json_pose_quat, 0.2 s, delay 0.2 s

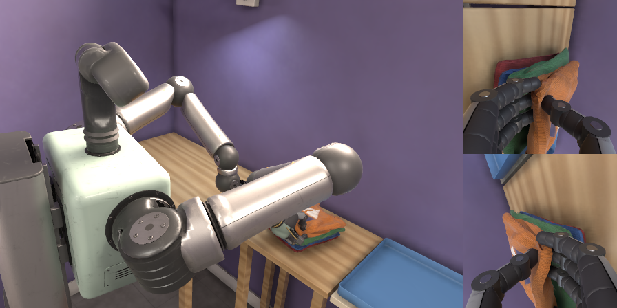R 616 -58 105, 79 4 -61, -61 8 -79, 5, tips 0 -9 143, 23 5 144, 0 14 147, -23 9 145. L 621 90 102, 78 -6 -62, 62 6 78, 5, tips 0 9 142, 23 -9 144, 0 -14 146, -23 -10 145. Base. Camera -103 -667 788, 52 74 -43, 83 -55 6
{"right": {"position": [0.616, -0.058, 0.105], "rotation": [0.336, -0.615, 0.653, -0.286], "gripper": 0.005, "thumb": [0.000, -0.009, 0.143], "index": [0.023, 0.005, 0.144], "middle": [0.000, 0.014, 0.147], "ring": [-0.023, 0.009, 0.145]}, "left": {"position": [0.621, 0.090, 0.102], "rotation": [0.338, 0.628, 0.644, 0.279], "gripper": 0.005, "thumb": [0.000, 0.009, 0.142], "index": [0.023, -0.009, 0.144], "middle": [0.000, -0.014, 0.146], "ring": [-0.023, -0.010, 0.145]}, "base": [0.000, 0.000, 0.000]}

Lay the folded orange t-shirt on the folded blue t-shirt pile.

{"right": {"position": [0.611, -0.059, 0.099], "rotation": [0.341, -0.614, 0.649, -0.293], "gripper": 0.000, "thumb": [0.000, 0.000, 0.139], "index": [0.023, 0.006, 0.145], "middle": [0.000, 0.006, 0.144], "ring": [-0.023, 0.005, 0.144]}, "left": {"position": [0.616, 0.090, 0.096], "rotation": [0.345, 0.624, 0.641, 0.284], "gripper": 0.000, "thumb": [0.000, 0.004, 0.139], "index": [0.023, -0.008, 0.144], "middle": [0.000, -0.008, 0.144], "ring": [-0.023, -0.007, 0.144]}}
